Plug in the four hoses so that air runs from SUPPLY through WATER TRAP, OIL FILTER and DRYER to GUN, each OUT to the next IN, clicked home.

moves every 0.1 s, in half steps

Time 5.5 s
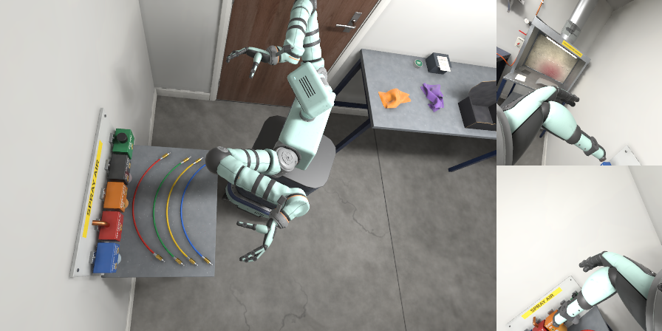C568 R537709411441516421420501560081t513490603i518589604m503590605e604713500 L542718267402516488488499599081t513510603i518411604m503411605e525732333

R504498501 L504496501
R506492500 L506492500
R508478501e491492501 L506480500e501490496
R509462499501500503500e489480500 L509464499499500502500e502480494
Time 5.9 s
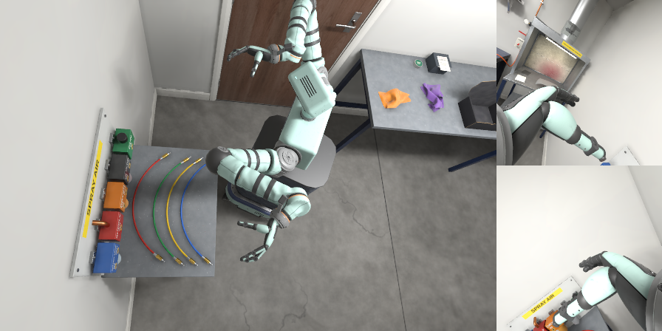C568 R538706411440516421420501560081t513490603i518589604m503590605e603713500 L542715266402516488488499599081t513510603i518411604m503411605e525731332

R507450498e494470500 L509452499e504472495
R506444500e494470498 L506444500e504472495
R504450501e498468499 L504448501e503474499
R501458503e500468500 L501456503e502476501
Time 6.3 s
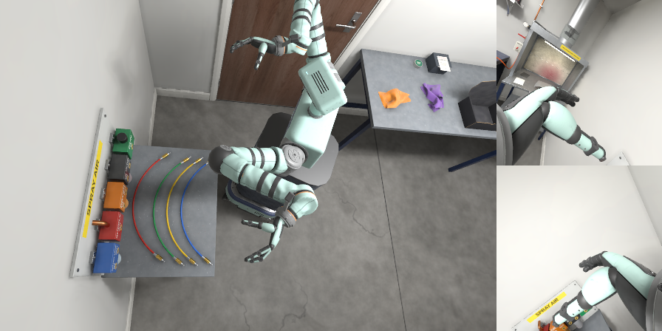C568 R539695410440516421420500560081t513490603i518589604m503590605e603705499 L543704266402516488488499599081t513510603i518411604m503411605e527724331

R499462504e500470500 L500460504e500476500
R499462504e498470499 L500460504e501476498
R501460503e498468499 L501458503e503474499
R503460503498500499500e498468499 L502458501e502472501
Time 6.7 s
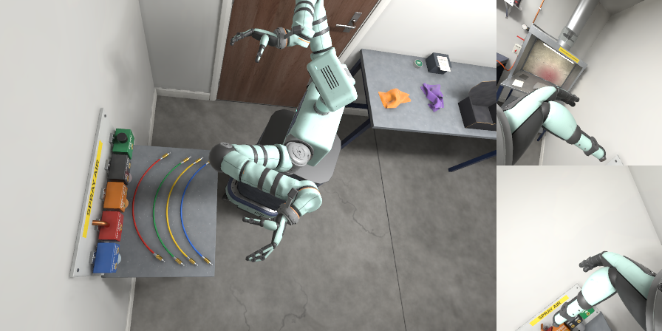C568 R538686411440516421420500560081t513490603i518589604m503590605e603698499 L542695266402516488488499599081t513510603i518411604m503411605e527718331

R501466503e497470501 L501464503e499476502
R499480502e493482502 L500478504e497486501
R499494502e493496502 Le497498501
R501500503e496504500 L501498503501500498500
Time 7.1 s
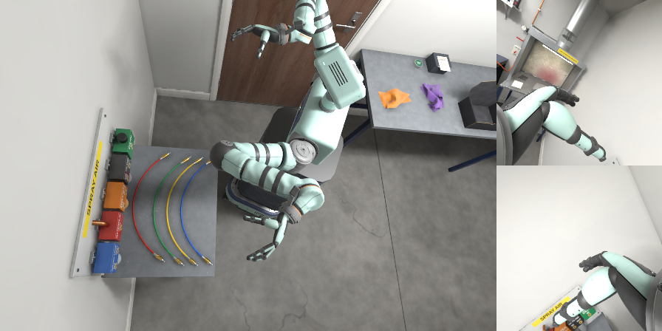C568 R537684411441516421420501560081t513490603i518589604m503590605e602694499 L542692267402516488488499599081t513510603i518411604m503411605e527715331

hold
L504494501
hold
R504496512499502497500 L507494503497498497500
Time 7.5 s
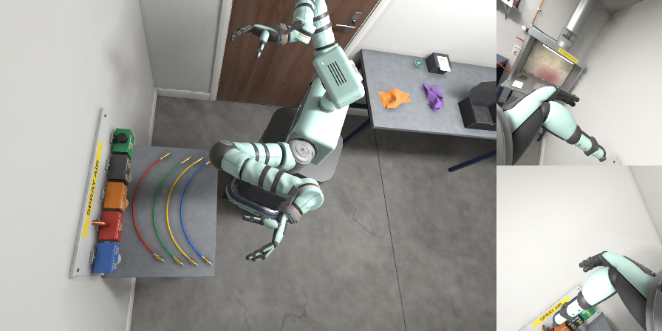C568 R537683411440516421420501560081t513490603i518589604m503590605e602694499 L542692267402517488488499599081t513510603i518411604m503411605e527715331

R498500538495504492500 L507492509493492491500
R494506571489504483500 L509488521486484480500
R491514608485506473500 L511486532477476465500
R493522630481506467500 L513484544468470456500
